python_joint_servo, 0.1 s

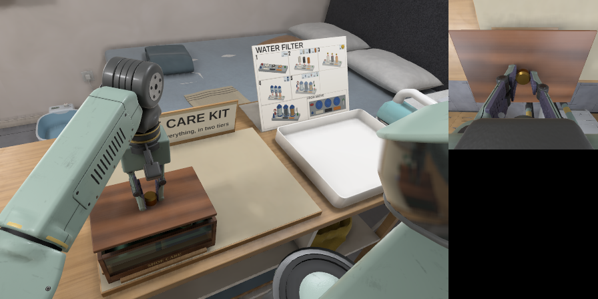R joints -74 107 61 117 60 109 141, 576 78 1003, -4 3 -100, -21 -98 -2, 26. Torso joints 591. Base. Camera 201 199 1458, 59 -48 -65, -59 -81 6
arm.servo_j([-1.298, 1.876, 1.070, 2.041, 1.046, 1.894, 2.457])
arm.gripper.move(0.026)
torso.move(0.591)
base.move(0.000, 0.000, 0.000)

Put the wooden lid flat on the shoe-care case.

arm.servo_j([-1.299, 1.874, 1.070, 2.046, 1.046, 1.892, 2.453])
arm.gripper.move(0.017)
